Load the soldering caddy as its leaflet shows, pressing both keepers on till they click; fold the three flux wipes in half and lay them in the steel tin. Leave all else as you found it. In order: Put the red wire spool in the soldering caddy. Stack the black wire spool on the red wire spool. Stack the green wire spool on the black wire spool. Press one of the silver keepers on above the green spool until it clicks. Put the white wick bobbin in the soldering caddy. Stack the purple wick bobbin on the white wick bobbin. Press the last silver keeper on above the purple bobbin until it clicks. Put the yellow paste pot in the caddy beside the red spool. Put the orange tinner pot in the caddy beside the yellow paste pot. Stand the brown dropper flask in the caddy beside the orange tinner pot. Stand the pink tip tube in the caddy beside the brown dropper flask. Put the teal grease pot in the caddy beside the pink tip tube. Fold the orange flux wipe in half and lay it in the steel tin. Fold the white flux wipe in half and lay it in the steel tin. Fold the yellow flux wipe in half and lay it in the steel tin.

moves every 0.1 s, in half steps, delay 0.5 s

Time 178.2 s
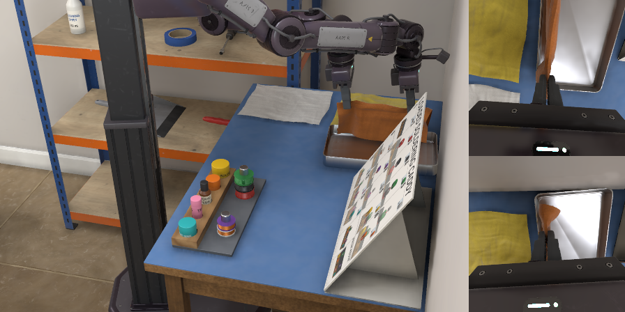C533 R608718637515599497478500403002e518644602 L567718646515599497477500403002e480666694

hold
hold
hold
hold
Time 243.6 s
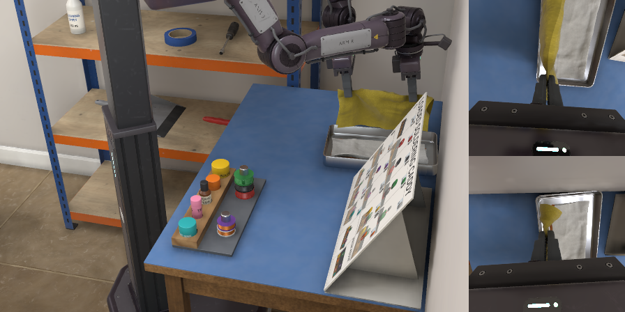C533 R608709637515599496477500403002e519653599 L567709646515599496478500403002e516611704

R498496536500492498500 L495498528500494500500 B500499485
R498498538500492498500 L495498528500494500500 B500500483
R496498542500492500500 L494498532500492500500 B500500481
R496496548500492500500 L494498536500490500500 B500500480
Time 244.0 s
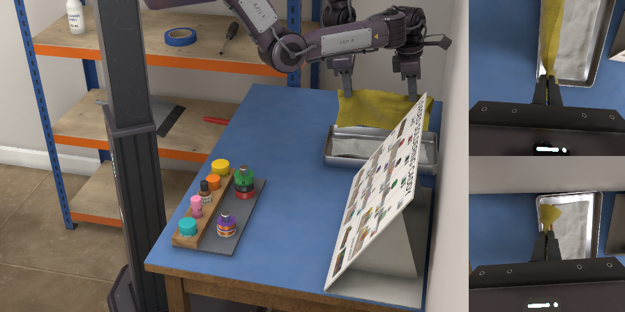C533 R608709637515599496477499403002e519652599 L567709646515599496478500403002e518610704

R496498550500492500500 L494498538500492500500 B500500479
R496498550502492500500 L494500538500492500500 B500500478
R496498552502490500500 L494498538500490500500 B500500477
R496498552500490500500 L494498538500490500500e497494528 B500500477
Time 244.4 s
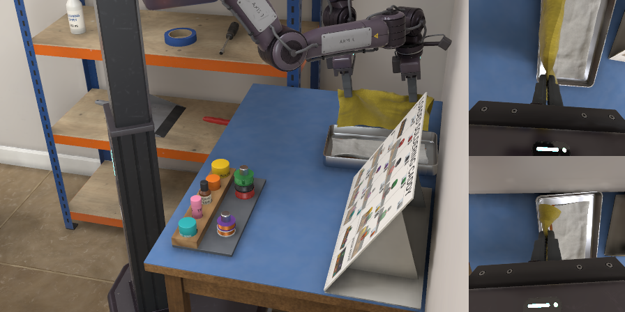C533 R608709636515599496478499402002e519651598 L567709646515599496477500403002e520610706

R494498550500490500500 L494498540500490500500 B501500477
R496496552500490498500 L494498540500490500500 B501499477
R496498552500492498500 L494500538500492500500 B500499478
R496496550500492500500 L494500536500492500500 B500500479
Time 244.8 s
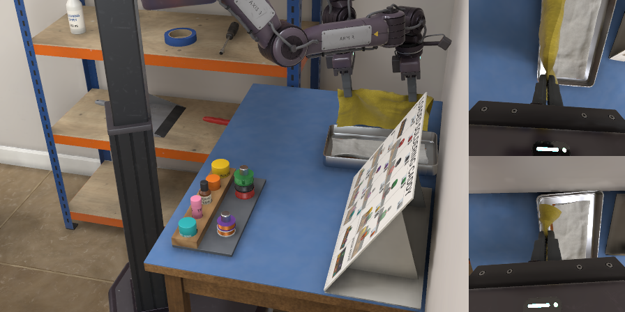C533 R608709637515599497478500403002e519649598 L567709646515599496478500403002e524610708

R494498544500492500500 L494498534500492500500 B500500479
R496496544500492500500 L494498534500492500500 B500500480
R496498540500492500500 L496500532500492500500 B500500482
R498496536500492500500 L495498526500492500500 B500500484
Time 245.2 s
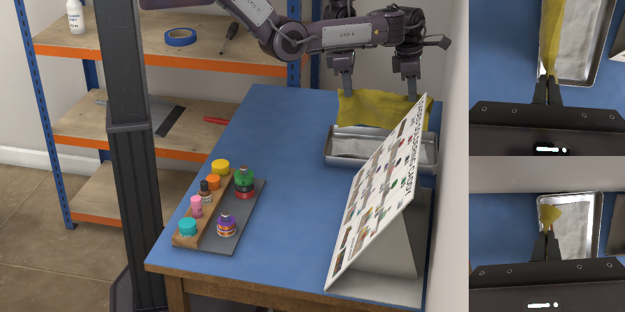C533 R608709637516599496478500402002e519646598 L567709646515599496478500402002e528609710

R498498532500494500500 L497498522500494500500 B500500485
R497498526502496498500 L497498520500496500500 B500500487
R495498520500496500500 L495498516500496500500e499494512 B500500490
R495498516500496500500 L497498514e500494506 B500500492
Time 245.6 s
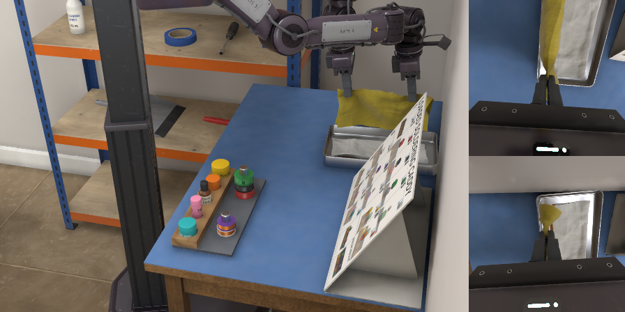C533 R608709637515599496478500402002e519642598 L567709646515599496478500403002e531609712

R497496512 L498498510500498498500 B500500494
R496498506 L496500506
hold
hold
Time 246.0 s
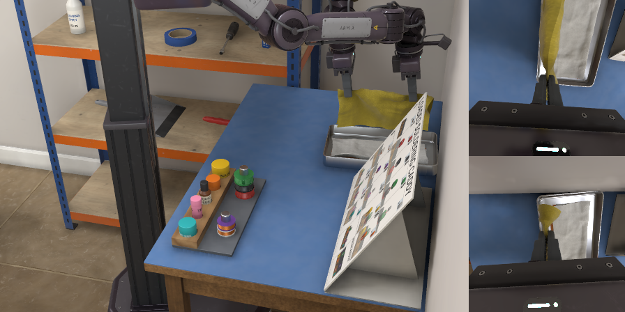C533 R608709637515599496478500403002e519639599 L567709646515599496478499403002e534609713

hold
hold
hold
hold
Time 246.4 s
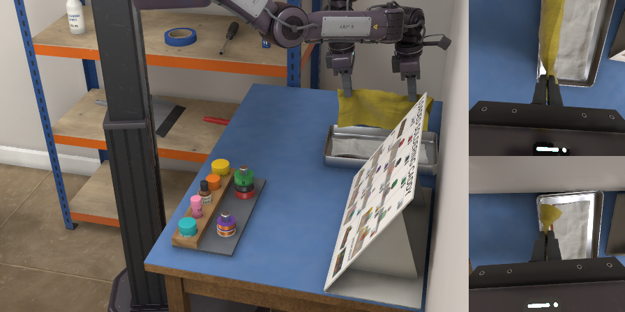C533 R608709637515599496478500403002e519638599 L567709646516599496478499403002e535608713

hold
hold
R496500500 L498502500
R496506500 L498506500
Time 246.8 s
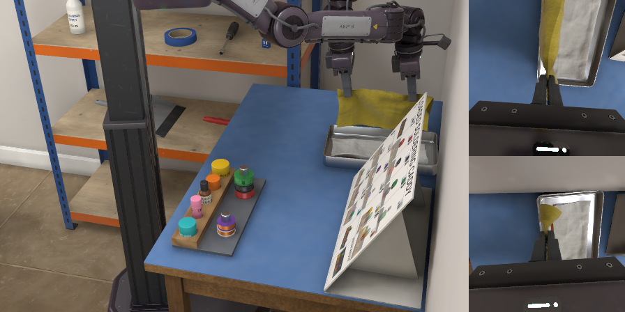C533 R608709637515599496478500403002e519638599 L567709647515599496478499403002e535609713

R496512500 L498512500
R498518498 L500518500
R498520500 L500522500
R496518500 L498522500
R496514500 L498516500
R496508498 L498508500
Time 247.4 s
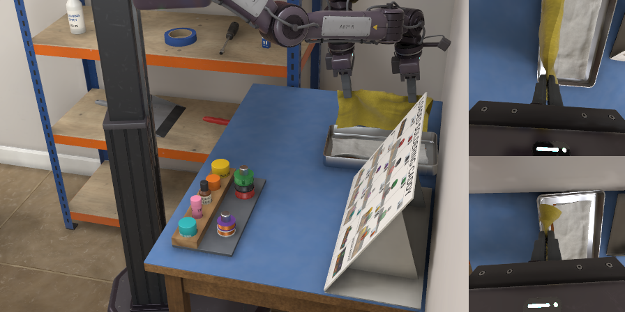C533 R608710637515599496478500403002e520638600 L567710647515599496478499403002e534609713

L498502500502500500500
hold
hold
hold
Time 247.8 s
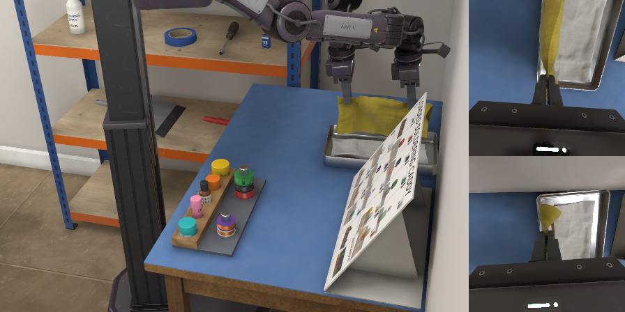C533 R608715637515599496478500403002e521636601 L567715647515599496478499403002e534611712

hold
hold
R494496496
hold
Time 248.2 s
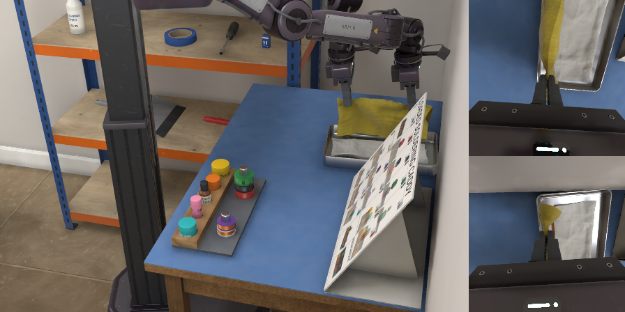C533 R608716638515599496478500403002e521635602 L567716647515599497478500403002e534612711

R494498496
hold
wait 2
R496500496 L498500498
R494502494 L498504496
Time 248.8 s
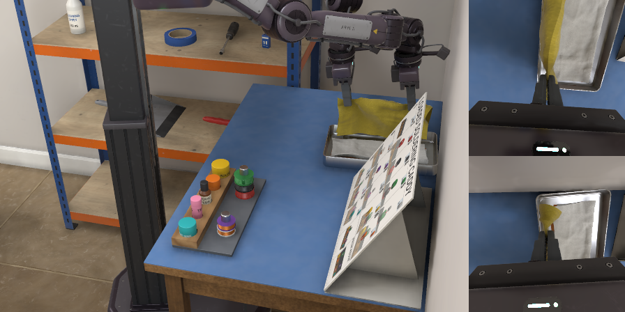C533 R608716637516599496478500403002e521636601 L567716647515599497478500403002e534612711

R494506492 L496508492
R493510488 L493512488
R493512482 L493514484
R491512478 L493514480
R489510477 L493512478
R489510475 L493510476
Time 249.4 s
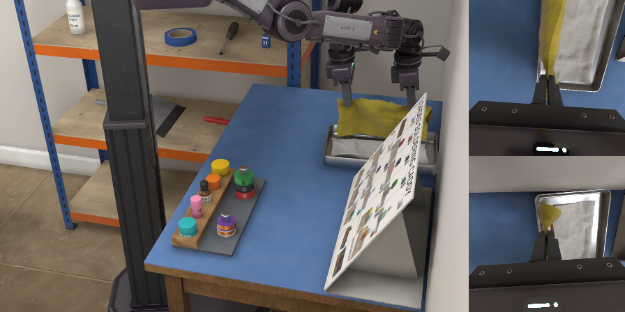C533 R608716637515599496478500403002e521636601 L567716647515599497478500403002e534613711

R489510477 L491512476
R491510476 L491514478
R491514478 L493514480
R491514478 L493514480
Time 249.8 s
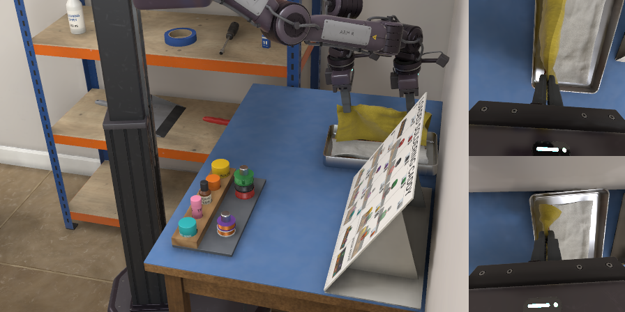C533 R607720634515599496478500403002e520637599 L566720643515599497478500403002e534615707

R493514478 L491516480e499506472
R493514480 L491516480
R491514480 L495514480
R489514481 L493514480
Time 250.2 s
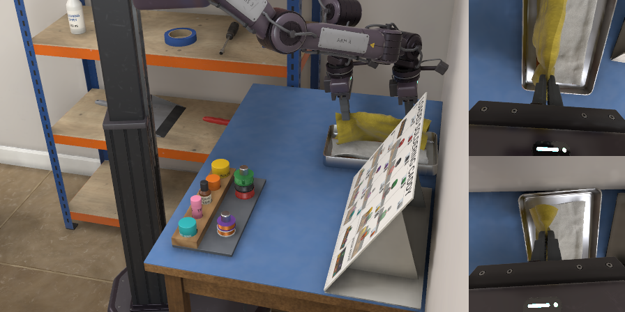C533 R606722629515599496478500403002e518640596 L565723638515599497478500403002e533617702

R491514480 L493514482
R493514480 L491516482
R491514480 L493516480
R491514480 L493516480
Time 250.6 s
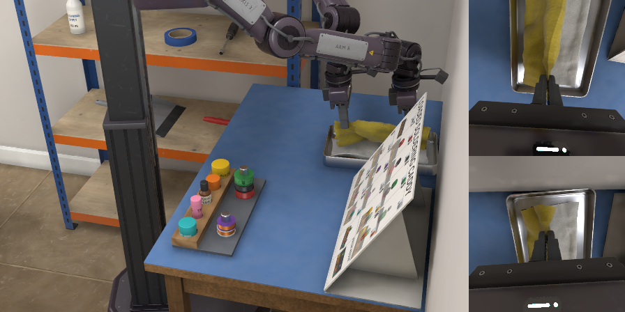C533 R605726624515599496478500403002e517642594 L564726634515599497478500403002e533619697

R491514478 L493514480
R491514478 L493514482
R491512482 L493512482
R493510486 L493512486
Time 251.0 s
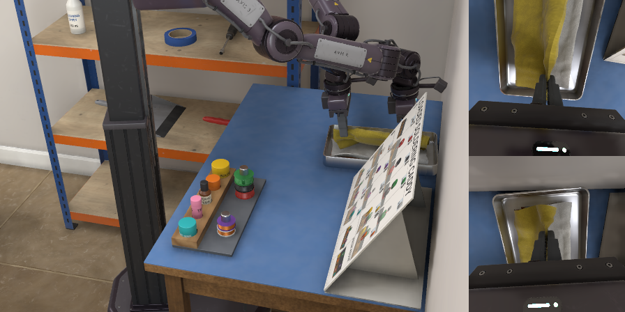C533 R604730620515599496478500403002e516643592 L563730629515599497478500403002e531622692

R494506490 L496508490
R496502494
L496500498
hold
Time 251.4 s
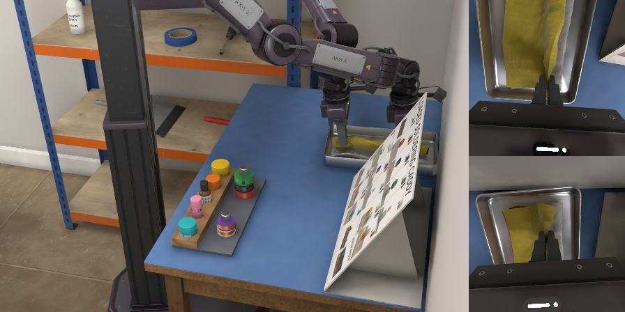C533 R602734615515599497478500403002e515644590 L562734625515599497478500403002e529624686

hold
R496496500
hold
hold
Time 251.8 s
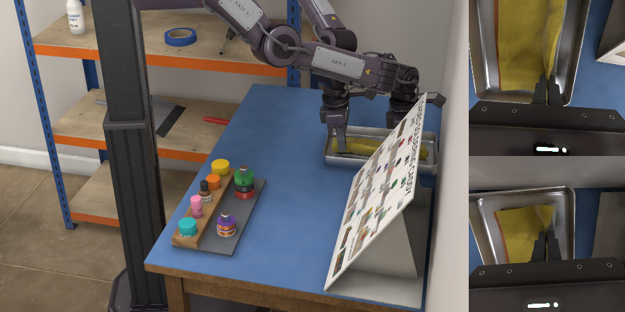C533 R602736613515599497478500403002e515644589 L561736622515599497478500403002e528626683

hold
R496496500500500500512 L498498502500500500512
hold
hold
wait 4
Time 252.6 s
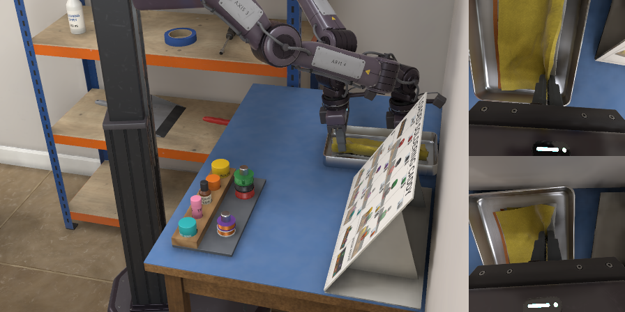C533 R602736613515599497478500403002e515644589 L561736622515599497478500403002e527626683

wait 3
R496498502
hold
R498496502
hold
hold
R494496498 L498496500
R494494494 L496494496
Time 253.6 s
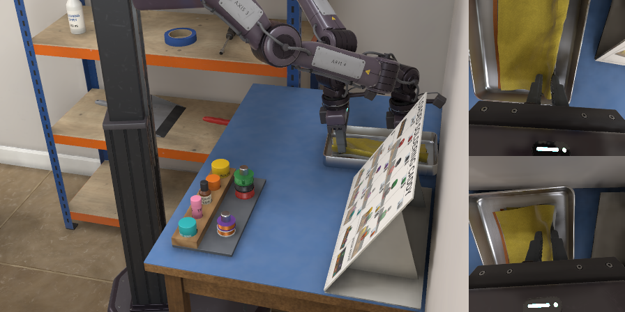C533 R602736613515599497478500403014e515644589 L561736622515599497478500403014e527626683

R494490490 L496490490
R493484488 L495486488
R493480488 L496480492
R494476492 L494478494
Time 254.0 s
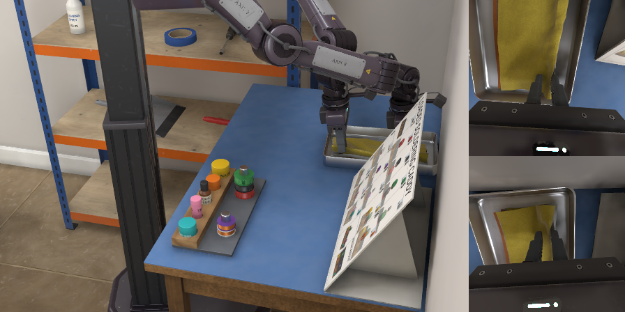C533 R602736613515599497478500403014e515644589 L561736622515599497478500403014e527626683

R496474498 L496476498
R496476500 L498474502e508484504
R498474504 L500474504e508486506
R498474506500500500504 L498476506500500500504e508488510
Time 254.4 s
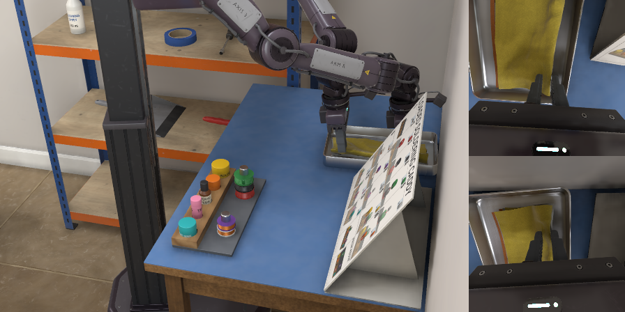C533 R601734611515599496478500403014e513646587 L561734620515599497478500403014e528626682

R498476508 L498476510e509488512
R499478512500500500509 L501478512500500500509e507490514
R501478516 L503480516e507490516
R501480518500500500505 L501482518500500500514e507490518
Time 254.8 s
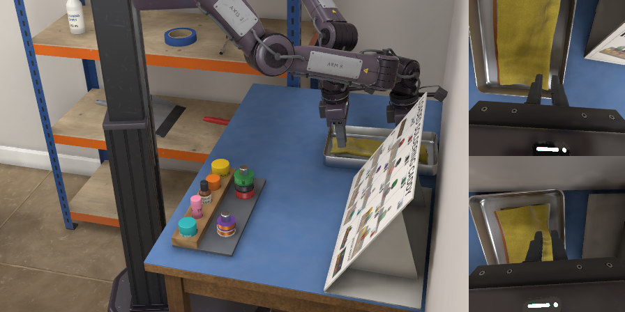C533 R601729610515599497478500403014e511648585 L560729619515599497478500403014e529623683

R501480516 L501482516e507490516
R501482514 L501484514
R500486510 L501486512
R498492508 L498492506
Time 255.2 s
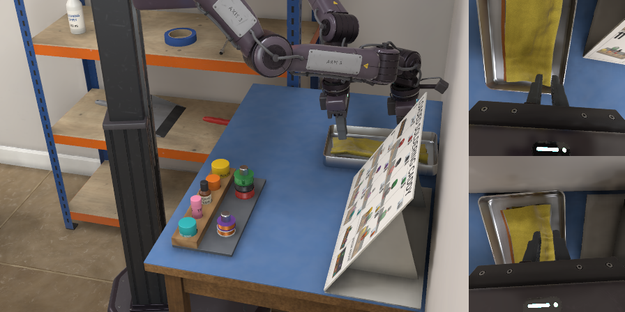C533 R601725611515599497478500403023e510648585 L561725621515599497478500403014e531620687

L498496504
L498498502500500500503
hold
R498496500
